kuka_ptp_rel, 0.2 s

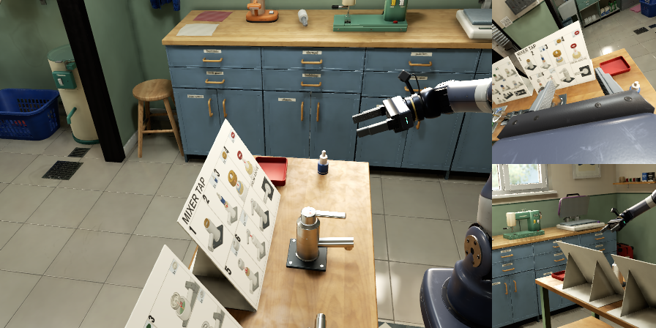R joints 84 13 105 75 77 73, 308 -327 1073, 95 2 -32, -2 -99 -13, 80. Torso joints 410. Camera 501 655 1649, 9 -81 -58, -100 -7 -6

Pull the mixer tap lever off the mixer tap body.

PTP_REL {A1 -8.57, A2 -2.02, A3 2.17, A4 -0.93, A5 -9.59, A6 2.41}
